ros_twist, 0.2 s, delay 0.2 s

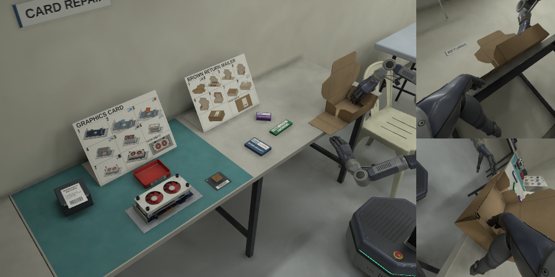R 517 -144 824, 31 -9 -95, 1 100 -9, 96, tips 15 -12 123, 21 96 127, 4 106 125, -13 107 122, -28 104 102. L 394 238 732, 77 -34 -54, -49 22 -84, 96, tips 15 13 123, 21 -106 124, 4 -106 126, -13 -107 122, -28 -104 102. Base. Camera -289 1687 1988, 60 -50 -63, -64 -77 0

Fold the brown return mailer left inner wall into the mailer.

right_twist: {linear: {x: 0.000, y: 0.000, z: 0.000}, angular: {x: 0.00, y: 0.00, z: 0.00}}
right_gripper: {position: 0.096}
right_thumb: {thumb_x: 0.000, thumb_y: 0.000, thumb_z: 0.000}
right_index: {index_x: 0.000, index_y: 0.000, index_z: 0.000}
right_middle: {middle_x: 0.000, middle_y: 0.000, middle_z: 0.000}
right_ring: {ring_x: 0.000, ring_y: 0.000, ring_z: 0.000}
right_little: {little_x: 0.000, little_y: 0.000, little_z: 0.000}
left_twist: {linear: {x: 0.025, y: 0.008, z: 0.120}, angular: {x: 0.03, y: 0.04, z: -0.17}}
left_gripper: {position: 0.096}
left_thumb: {thumb_x: 0.000, thumb_y: 0.000, thumb_z: 0.000}
left_index: {index_x: 0.000, index_y: 0.000, index_z: 0.000}
left_middle: {middle_x: 0.000, middle_y: 0.000, middle_z: 0.000}
left_ring: {ring_x: 0.000, ring_y: 0.000, ring_z: 0.000}
left_little: {little_x: 0.000, little_y: 0.000, little_z: 0.000}
cmd_vel: {linear: {x: 0.000, y: 0.000}, angular: {z: 0.00}}
